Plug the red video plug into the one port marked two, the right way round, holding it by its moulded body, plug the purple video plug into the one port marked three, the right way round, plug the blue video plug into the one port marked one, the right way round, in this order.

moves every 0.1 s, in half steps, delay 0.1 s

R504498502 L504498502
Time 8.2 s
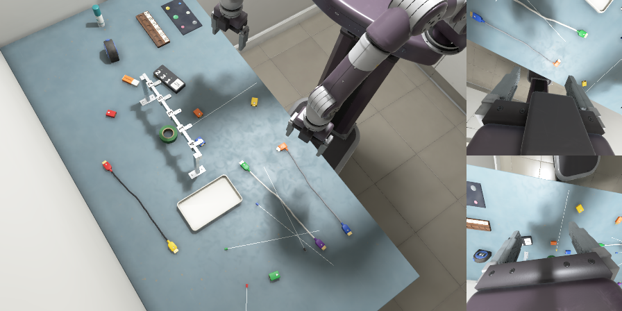C566 R509768473499600500580500440094e528644480 L564766381500600500420500560094e600654405

R511498494500502500500 L513498495500502500500
R525498483500504500500 L526496486500506500496
R541500468500508500500 L542494476499508502500
R558500456500510500497 L560490466499512502496
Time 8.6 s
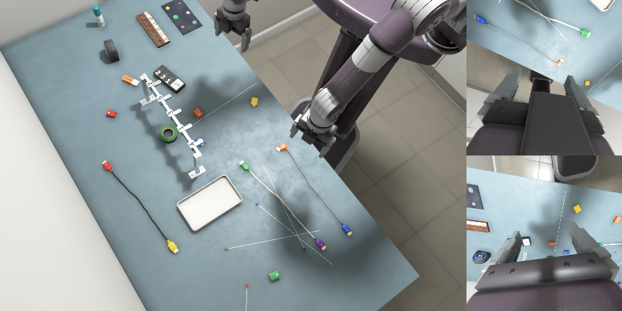C566 R512768470499600500579500438094e529644478 L567765378500600500422500563090e602653404

R573500443500514500500 L578490457498516499500
R587502432500518500500 L593488448498518499497
R596502426500518500500 L602486442498520499500
R599502425500518500497e576504436 L605486441499522497496e532490479
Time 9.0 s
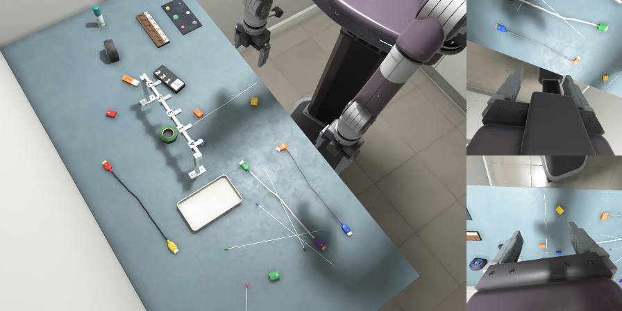C566 R528769456499600500571500429091e537643466 L585763368499600499431500572083e611649397

R597502424500518500500e583508444 L604488443499522497500
R597502424500520500500 L605486441498522499496
R597502424500520500500 L604486443496522498500
R595504423498518499497 L601486443497522496496
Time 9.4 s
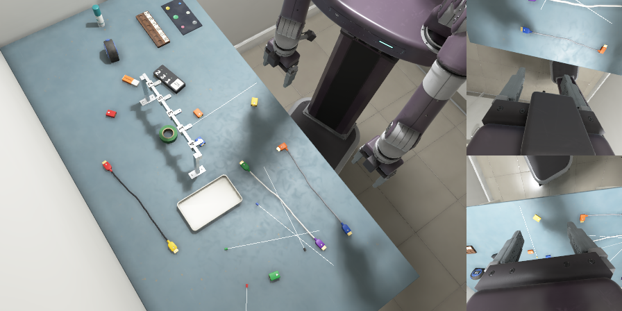C566 R550770439499600501560501420088e555644453 L607761354499600498444501583075e625645390

R597506424498518499500 L600486441497522496500
R596504426498518499500 L600486443496522498497
R596504426497520496500 L601486443498522499500
R597504424497520496497 L602486442499522497496
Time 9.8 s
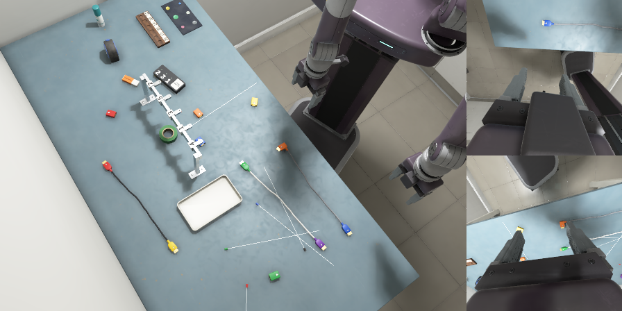C566 R571771422498600501547502412085e573647443 L630758341499600497459503591068e640644384

R596504426498518499500 L600486441497520496500
R597504424498518499500 L600486441497522496497
R588502430497518496500 L591488447497520496500
R574500442497516496500 L578488457497516496500
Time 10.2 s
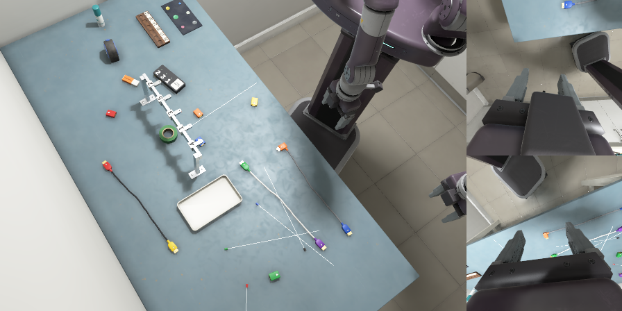C566 R592772405498600501534501406082e588652437 L652755328499600496475503597061e653647379

R555500457499510497500 L559490468496512498500
R539500469499508497497 L541492477496510498500
R524500482498506499497 L524494487
R510500493498502499500
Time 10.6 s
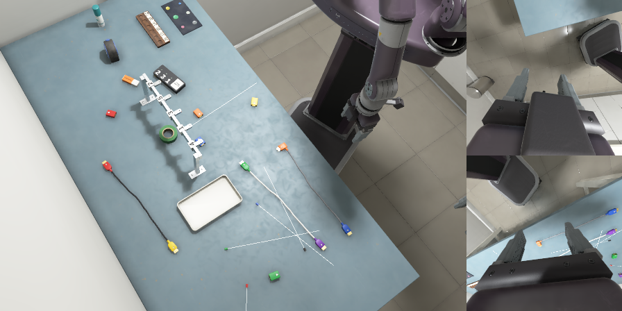C566 R603773396499600501526501403079e595657434 L664754321499600495483505598061e661650376

L501496503
hold
hold
hold
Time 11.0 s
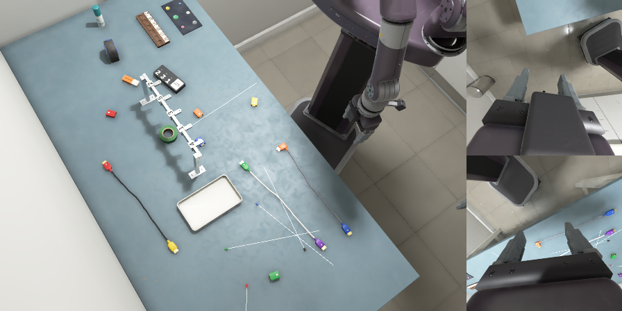C566 R604773395500600500526500403079e596658434 L664754320500600495483505598061e662651376

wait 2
R500496504 L498496504
R499496506
L499496506
hold
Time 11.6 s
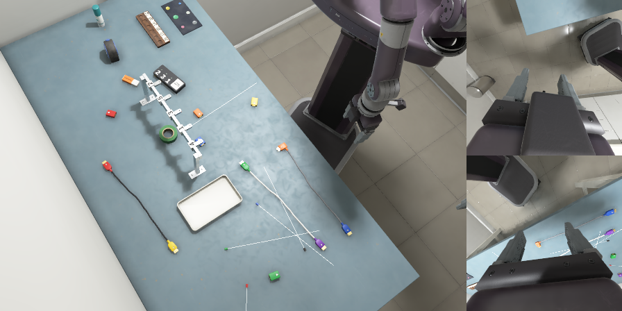C566 R604772395500600500526500403079e596657434 L664754320500600495483505598061e662651376

hold
L499498502
B501499497
B505497490
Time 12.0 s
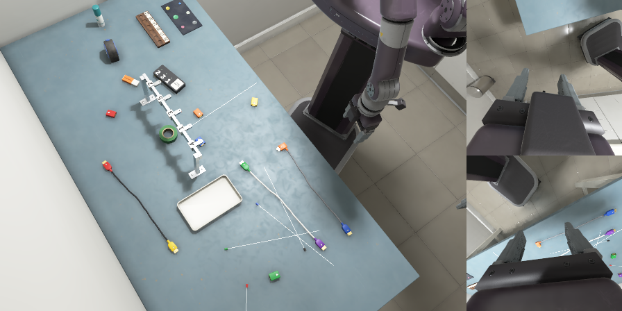C566 R604772395500600500526500403079e596657434 L664754321500600495484505598061e662650376

B510494481
B515491472
B520488463
B525485455
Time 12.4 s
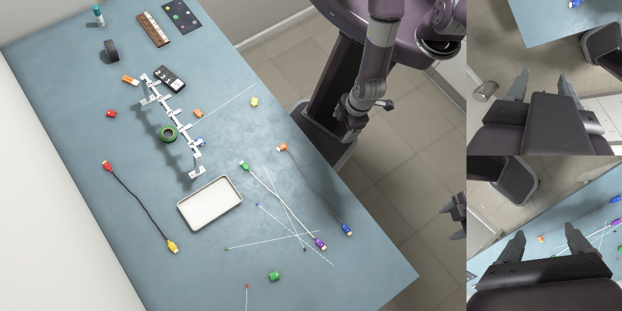C566 R590772395499600500517500402079e584657434 L643753316499600495492505600061e645650371

B528483447
B531481440
B535478434
R498498504 B537476429
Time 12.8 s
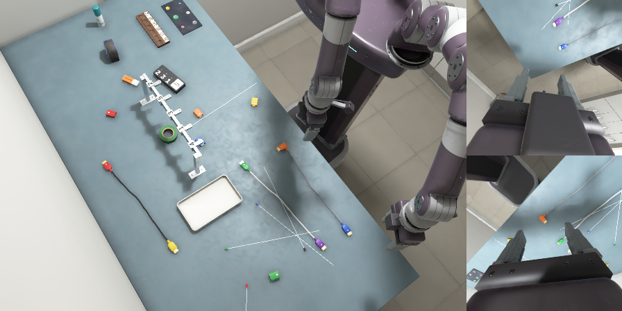C566 R564772397500600500502500400079e568657436 L604754310499600495507505600061e620650366

B539475424
B540474423
B541473422
B541473422
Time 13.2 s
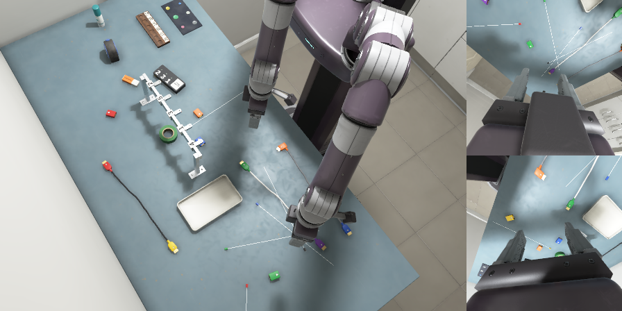C566 R525773408500600500479500402079e539657445 L544754314498600495531505595061e573650365

B541473421
B539475424
B537476427
B535477431
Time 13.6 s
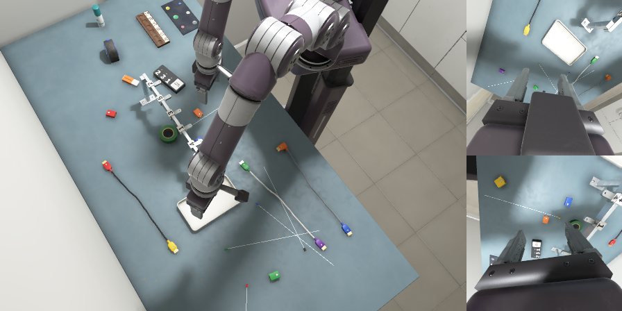C566 R490772429500600500456500410079e512657461 L486754333497600496552505585061e526650375

B533479437
B530481443
B527484449
B522487459
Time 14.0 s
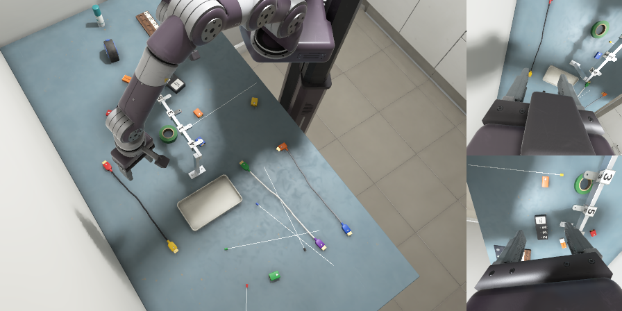C566 R466772451500600500440500420079e493657479 L444754357496600497568505574061e490650392

B518489466
B513492475
B508495485
hold
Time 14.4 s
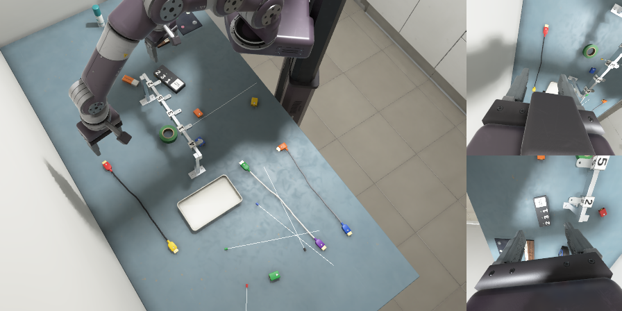C566 R456772463500600500432500426079e485657490 L425754372496600497574505567061e472650403

hold
hold
hold
hold
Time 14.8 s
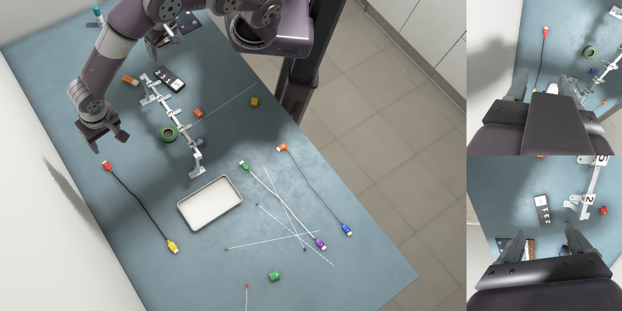C566 R456772463500600501432500427079e484657491 L425754372495600497574505567061e471650405

hold
hold
hold
hold
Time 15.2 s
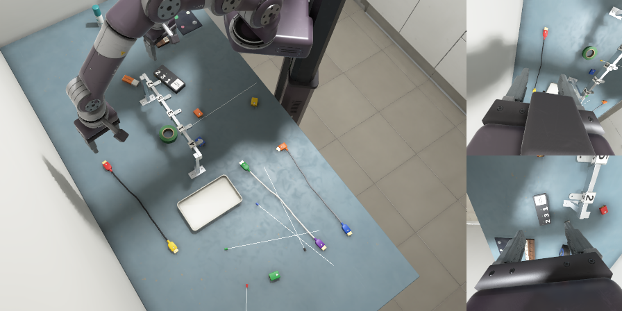C566 R456772464500600500432500427079e484657491 L425754373496600497574505567061e470650405

R504502502 L504502502
R501516503e498518499 L501514503e498520499
R501532503e498536499 L501530503e498536499
R501544503e498546499 L501544503e499546497
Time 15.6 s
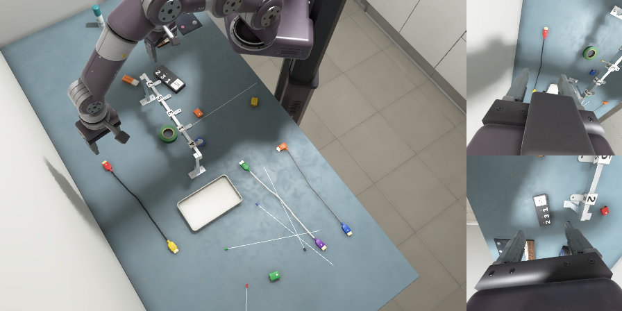C566 R456775464500600500432500427079e484659491 L425756373495600497574505567061e470652405

R502548501e499548497 L504548502e497548496
R504544502e499546497 L504542502e499544497
R504538502e500540500 L504536502e500542500
R503534504e502538501 L503532504e500542500
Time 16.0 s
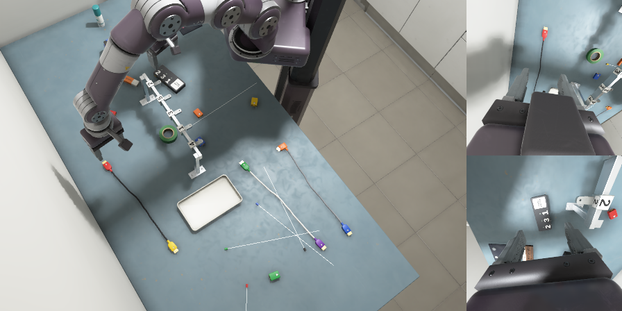C566 R456787464500600500432500427079e483671491 L425768373495600497574505567061e470664405

R503524504e503532504 L501524503e502534501
Le502518501
R502500501
hold
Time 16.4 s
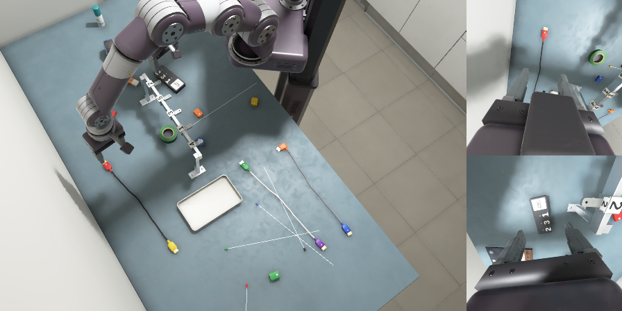C566 R456790464500600500432500427079e484675491 L425771373495600497574505567061e471668405

hold
hold
R502512505 L497512507504500502497
R503528508500500500497 L487528514508500506494
R504544511 L477544520511502510500
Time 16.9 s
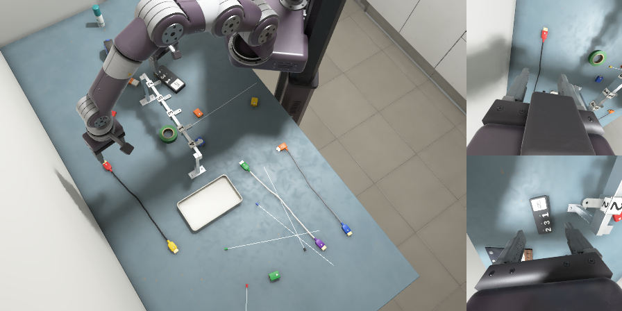C566 R456792464500600501432500427079e483678491 L424773374494600499574505567055e469671404

R503556512 L470558526516502512496
R503562512 L461574531522502515500
R503562512497498501496 L455584534525502518496
R505556509 L457582535523502517500
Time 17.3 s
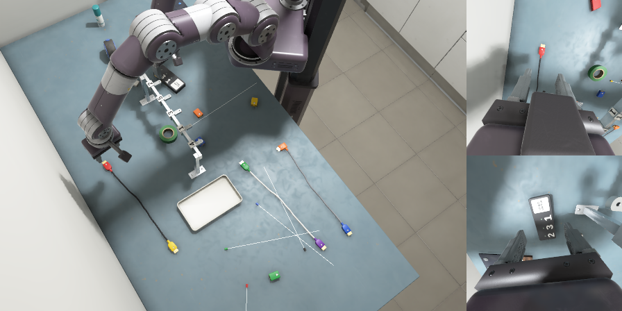C566 R456803466500600501432501427076e481685489 L417786378487599511575502566051e465681401

R502548505 L463572531521502516500
R503540504 L470558526517500517500
R504532502 L476546522514500513497
R502522501 L482532516511500510500
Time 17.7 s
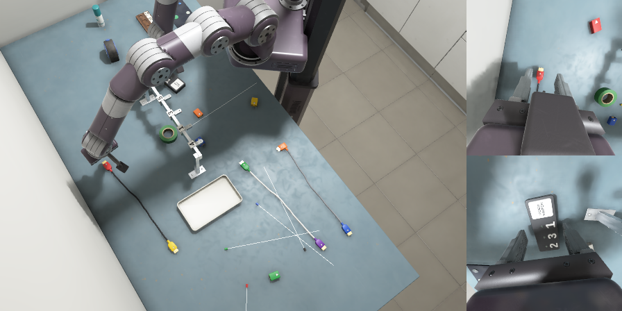C566 R456815467501600500433500426072e478695488 L408802385477594527576500565047e462698398

R501514503500500500497 L488522512507500508500
R501506503 L495510506
hold
hold
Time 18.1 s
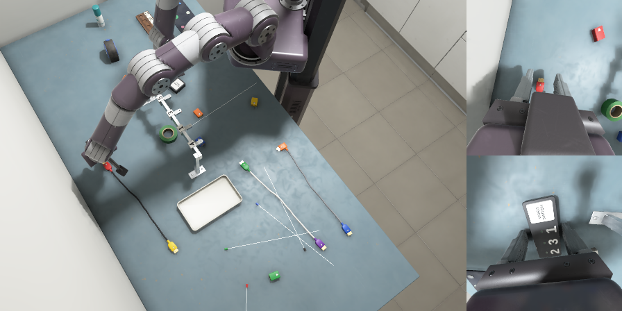C566 R456819467501600500433501426069e478698487 L405808387473591532576500565044e461706397

hold
hold
R502500501500500500472
hold
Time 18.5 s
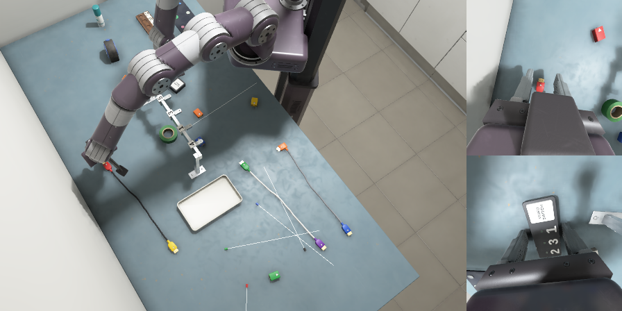C566 R456819467500600500433500426069e478698487 L405808387473591532576500565044e461706397

hold
hold
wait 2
R503498508500508500500
R505498513500514500500
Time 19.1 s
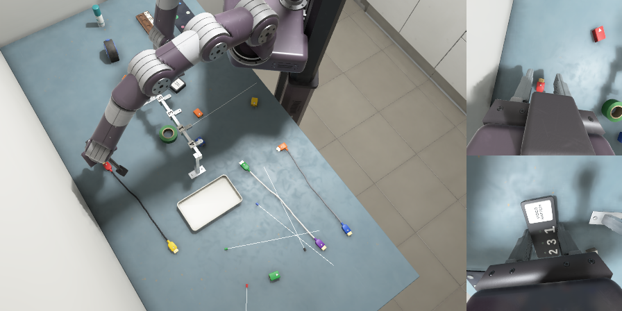C566 R456819467500600500432500427049e478698487 L405808387473591532576500565044e461706397

R507498519499522502500
R509498524499528502500
R510498527500530500500
R509498524500530500500
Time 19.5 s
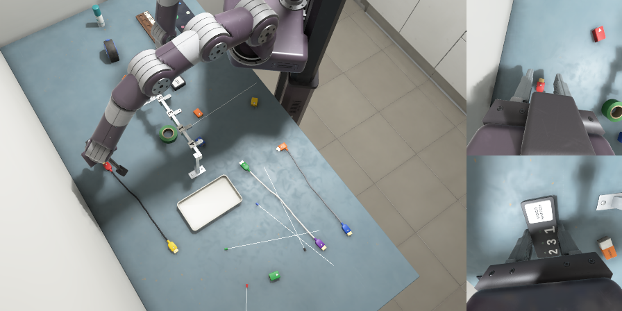C566 R457819471500600499420500441049e477697489 L405808387473591532576500565044e461706397

R508498521502526501500
R505498518502522501500
R504498515500516500500
R504498511500510500518
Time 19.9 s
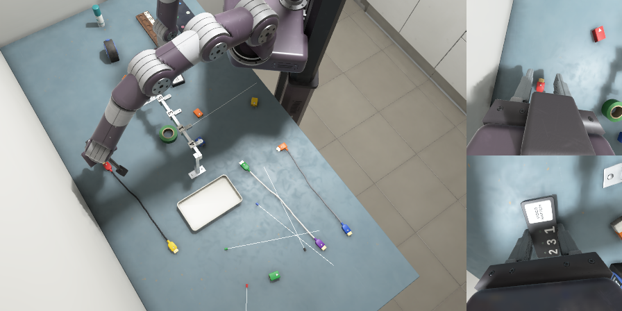C566 R458819476500600500410500457049e476696491 L405808387473591532576500565044e461706397

R504498506500504500500
R503500504500502500500
hold
R502498501
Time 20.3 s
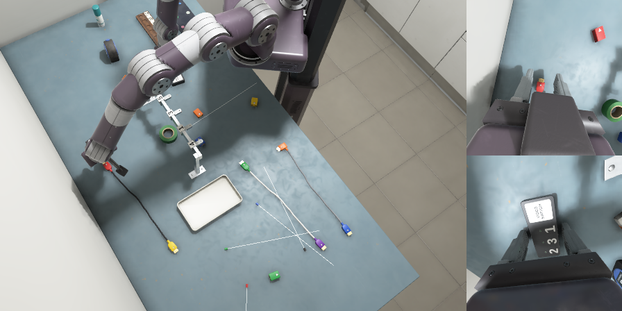C566 R459819477500600500408500460067e476696491 L405808387473591532576500565044e461706397

hold
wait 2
L507502494
L513508486500500500495
L521514479
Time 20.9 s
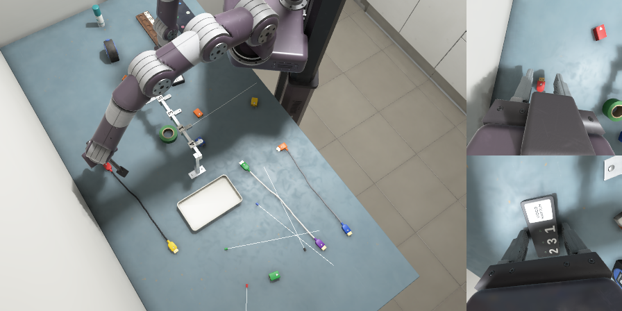C566 R459819477500600500408500460067e476696491 L406809386473591532576500565043e461707397

L525518474
L521520479499502502500
L515520487
L509518495
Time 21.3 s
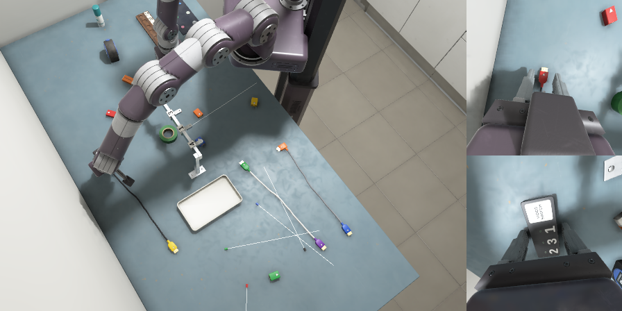C566 R459819476500600500408500460067e476696491 L410814381473591533577500564039e464711393

L504514500
L502506501
hold
hold
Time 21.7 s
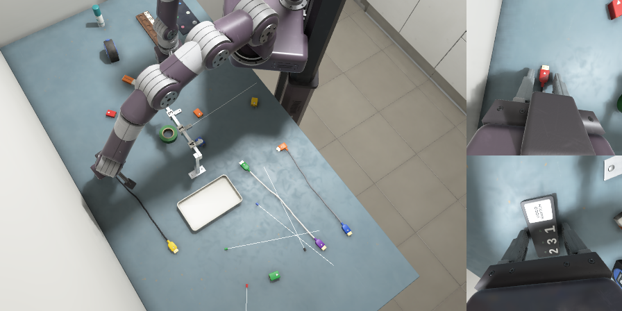C566 R459819477500600500408500460067e476696491 L410817380473591532577500564039e464715393

L504496502500500500493
L504500502500498500500
L504502502
L503502504
L501502503
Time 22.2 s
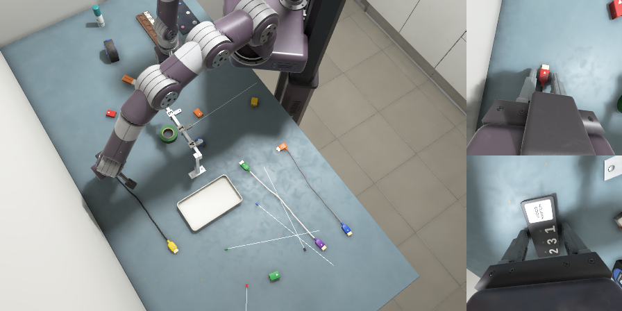C566 R459819476500600500408500460067e476696491 L411817380472591532576500565032e464715393

L502502501
L504502502
L503502504
L503504504
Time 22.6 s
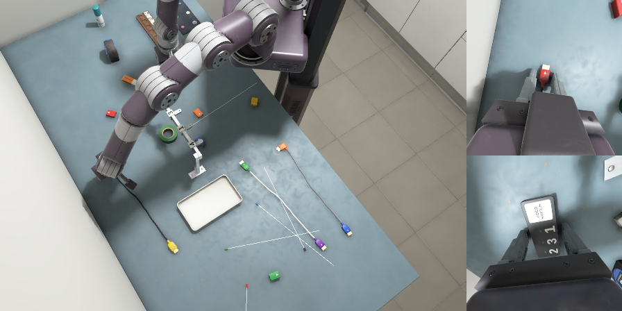C566 R459819476500600500408500460067e476696491 L411818380472591532576500565032e464716393

L502504501
L502502501
L502498501
hold
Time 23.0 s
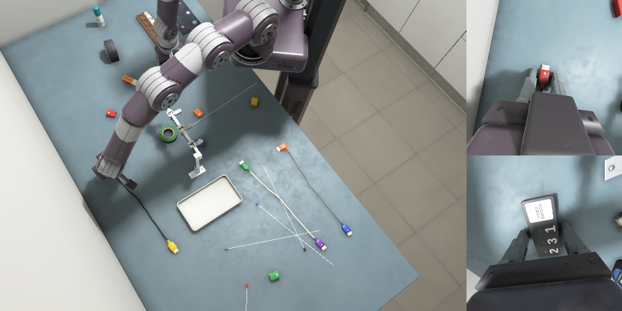C566 R459819477500600500408500460067e476696491 L411819380472591532576500565032e464717393

hold
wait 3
L501496503
L500496504500500500468
hold
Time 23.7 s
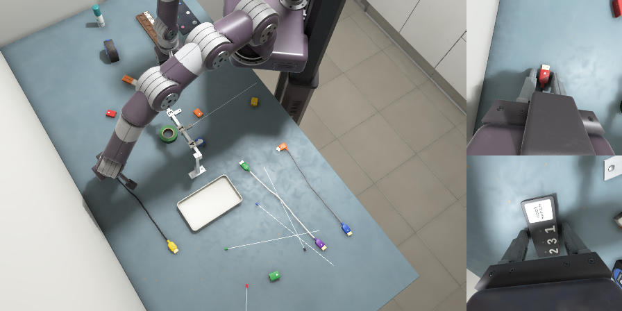C566 R459819476500600500408500460067e476696491 L411819380472591532576500565032e464717393

hold
hold
hold
hold
R502490501 L502490501498500499500
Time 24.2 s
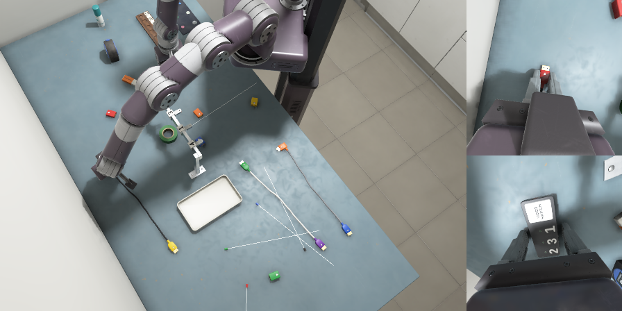C566 R459819476500600500408500460067e476696491 L410819381473591532576500565018e464717393

R502480501 L502482501
R503468504 L503470504497500496500
R505460504498500499492 L502456505494502495500
R508458506489502495500 L500442509492502494500
